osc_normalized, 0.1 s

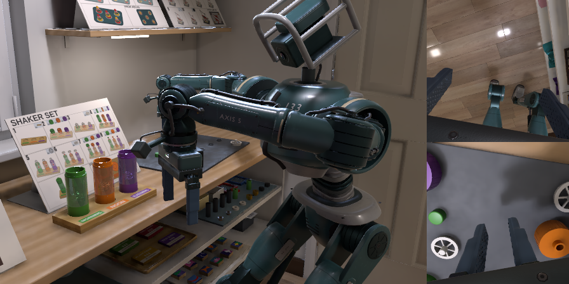R 173 -729 88, 0 1 -100, -54 -84 -1, 27. L 502 212 199, 0 0 -100, 0 -100 0, 110. Base. Camera 799 933 558, -44 -85 -28, -89 45 1

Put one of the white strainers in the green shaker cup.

[-0.078, -0.116, -0.031, 0.000, 0.000, 0.000, 0.51, 0.000, 0.000, 0.000, 0.000, 0.000, 0.000, -1.00, 0.000, 0.000, 0.000]
